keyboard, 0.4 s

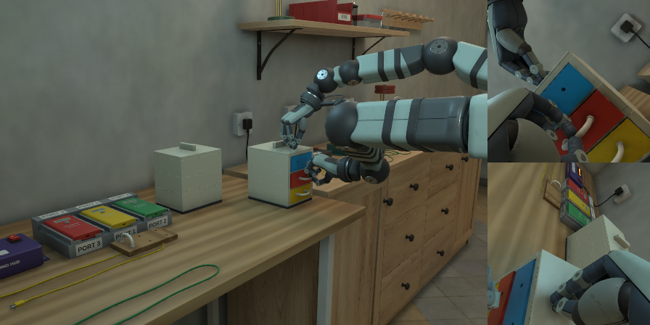R 139 232 1208, -1 100 1, -95 -1 -31, 0, tips 11 37 103, 18 41 105, 3 41 105, -10 42 102. L 180 318 1170, -49 72 48, 57 69 -45, 0, tips 15 -31 91, 16 -45 92, 6 -38 54, -9 -36 48. Base. Camera 399, 0 23 97, 100 0 0

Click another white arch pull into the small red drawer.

L> a5 w6
